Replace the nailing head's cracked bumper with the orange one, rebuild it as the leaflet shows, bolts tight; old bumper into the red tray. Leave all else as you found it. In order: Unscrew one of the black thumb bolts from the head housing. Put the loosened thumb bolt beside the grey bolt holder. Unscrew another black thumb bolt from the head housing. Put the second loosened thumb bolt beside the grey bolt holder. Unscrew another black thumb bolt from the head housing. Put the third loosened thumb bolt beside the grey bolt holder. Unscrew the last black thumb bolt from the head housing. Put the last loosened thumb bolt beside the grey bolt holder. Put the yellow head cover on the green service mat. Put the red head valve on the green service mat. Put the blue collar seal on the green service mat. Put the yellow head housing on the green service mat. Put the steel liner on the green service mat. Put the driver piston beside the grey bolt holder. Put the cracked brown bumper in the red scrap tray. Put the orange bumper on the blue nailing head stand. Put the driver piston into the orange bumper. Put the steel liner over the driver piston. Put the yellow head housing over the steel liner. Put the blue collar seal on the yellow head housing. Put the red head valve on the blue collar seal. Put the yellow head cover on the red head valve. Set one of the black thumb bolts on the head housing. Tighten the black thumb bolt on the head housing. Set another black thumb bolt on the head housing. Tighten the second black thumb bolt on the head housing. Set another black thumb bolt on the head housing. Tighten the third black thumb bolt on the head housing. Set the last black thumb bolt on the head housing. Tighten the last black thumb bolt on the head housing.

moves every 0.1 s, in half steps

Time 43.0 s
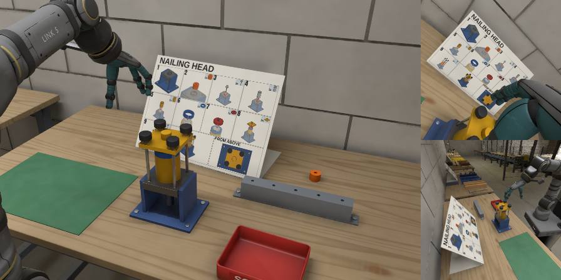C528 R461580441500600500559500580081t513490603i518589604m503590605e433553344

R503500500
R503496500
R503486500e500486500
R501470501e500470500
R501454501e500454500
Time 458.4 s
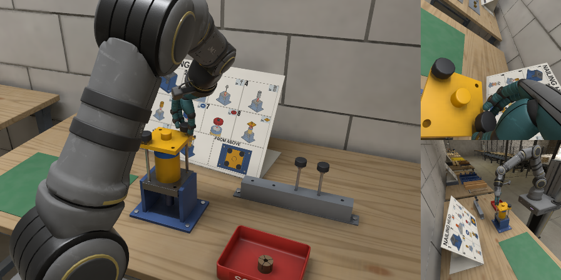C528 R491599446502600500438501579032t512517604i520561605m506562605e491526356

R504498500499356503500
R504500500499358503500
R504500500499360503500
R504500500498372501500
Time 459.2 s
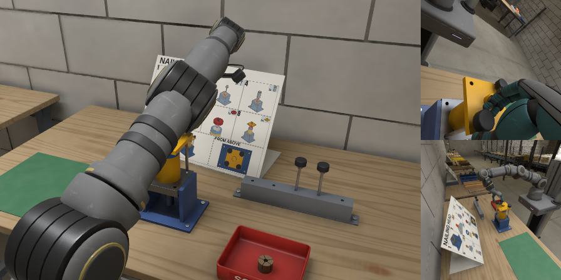C528 R491599447500600501410500456032t512517604i520561605m506562605e494558385

hold
hold
Rt501501500i500499500
R502498499500502500500t501505500i500495500m500496500
R502498499500506500500
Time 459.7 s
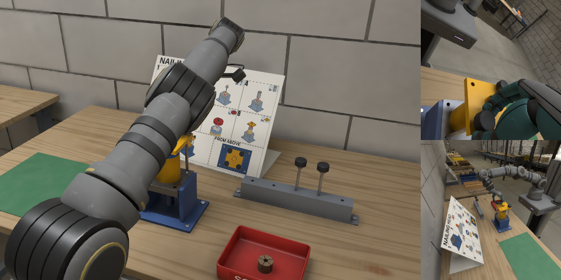C528 R491599446500600500411500455027t513519604i520559605m506560605e494558385

R502498499500516500500t500505500i500495500m500496500
R502500499500538500500t500499500i500494500m500496500
R502500499500564500500t500499500i500499500m500496501
R502498499500594500500m500496501
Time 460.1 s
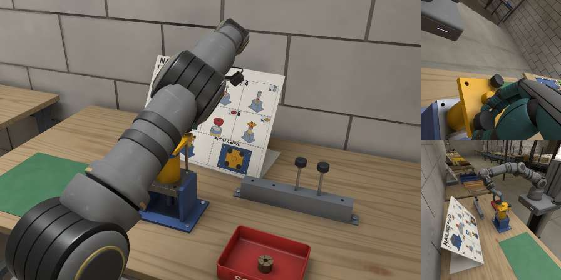C528 R491599446501600500402501479024t512519605i521556606m506556606e498552380

R503498501501616502500t501505499i499496499m500500499
R502498499501630502500t501511498i499493498m499497498
R502500499501636502500t501517496i498490498m499494497
R502500499500636500500t502517495i498490497
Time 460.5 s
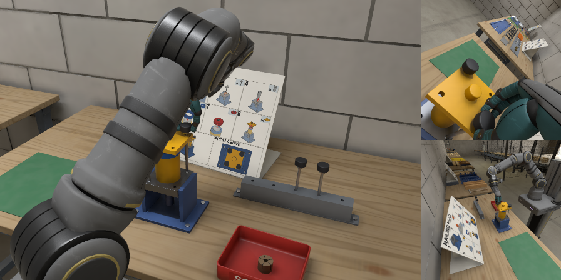C528 R491599446500600500414500552021t511521604i520555606m505554605e499535364

R502500499500636500500t503517495i498490497m500494498
R502500499500636500500
R502500499500634500500
R502500499502622499500t504517496
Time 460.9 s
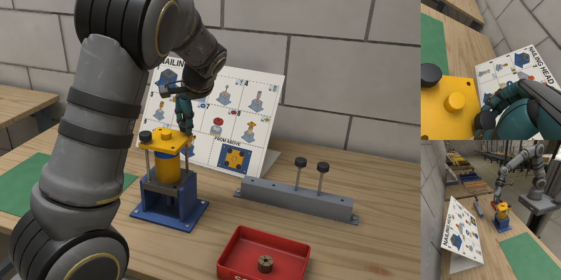C528 R491599446500600499478501598020t511522604i520555606m505555605e485523353

R501500497502606499500
R499500498502596499500
R499500498500594500500e439494505
R498500501500594500500
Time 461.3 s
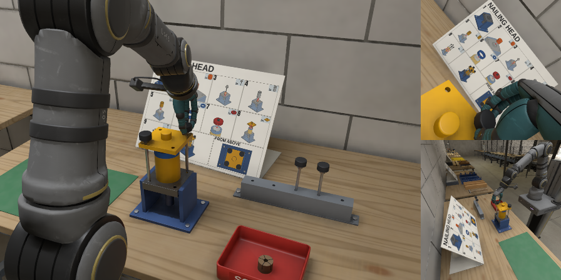C528 R491599446499600499536501593020t511523604i520556606m505555605e473520351

R498500501502600499500
R501500502501612497500t505515496i498488497
R501500502501626497500
R501500502500634496500
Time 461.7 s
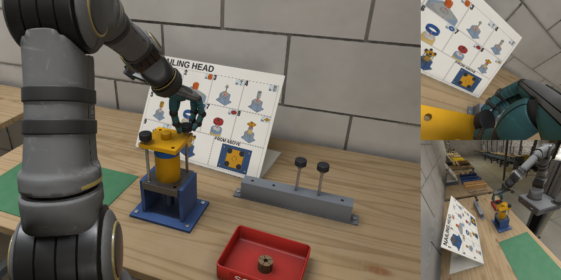C528 R491599446498600500586501551020t512522604i521555606m505555605e466522356

R499500503500636496500e456554591
R499500503498636497500
R499500503499636498500
R499500503499636498500
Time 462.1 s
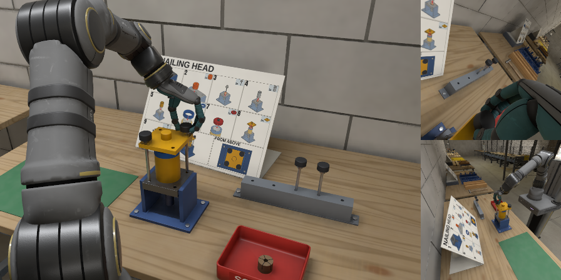C528 R491599446500600500596501473020t512522605i520555606m505555605e460532372

R499500503499630498500
R499500503499614498500
R500500500500590500500
R500500500500554500500
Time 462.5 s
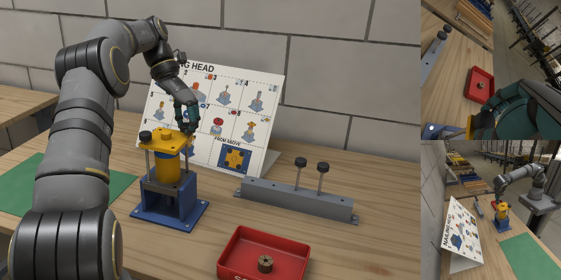C528 R491599446500600500560500420020t511522605i520555606m505555605e463548387

hold
hold
hold
R501500502500486500500t504515496i498489497m500495499
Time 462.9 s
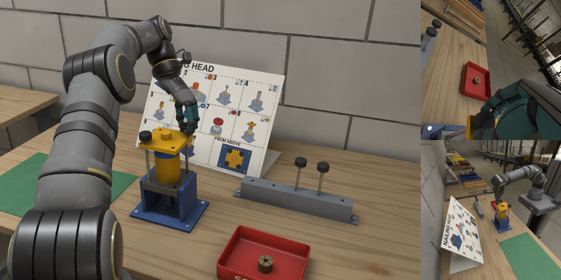C528 R491599446500600500555500417020t512522605i520555606m505555605e464552389

R501500502500468500500t502507499i499495499m500498500
R501500502500430500500t500499500i500501500m500501500
R501500502500394500500
R501500502500368500500t500498500i500501500m500502500
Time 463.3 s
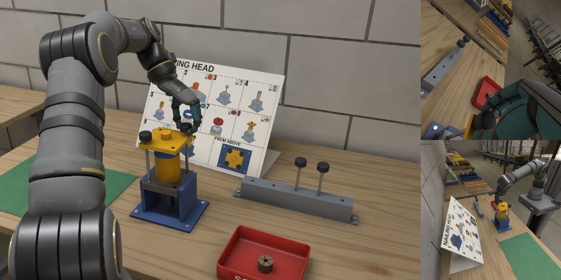C528 R491599446500600500585500448024t512520605i520556606m505557606e460542383

R500498500500360500500t500498500i500502500m500502500
R500498500500358500500t500496500i500504500m500504500
R499498498500358500500i500506500m500504500
R499500498500358500500t501498500i500504499m500502500
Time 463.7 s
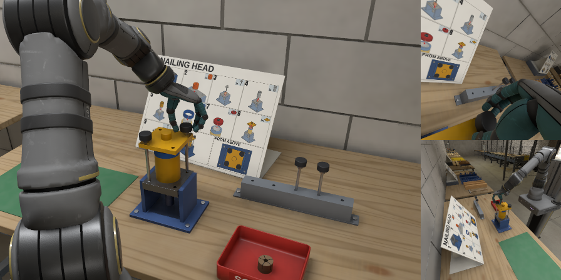C528 R491599447500600500596500529032t512517605i520561606m505561606e461526365

R501498497500360500500t501500500i500501499
R502498499500374500500
R502498499500390500500
R503498501503404501500
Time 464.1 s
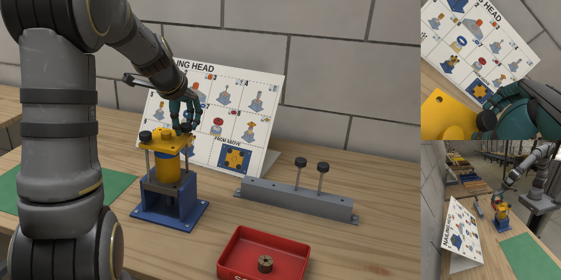C528 R491600446500600499551501586031t513517605i520561605m505561606e467520353

R503498501503408501500
R506496501503412501500
R506496501501412502500
R504496502501402502500
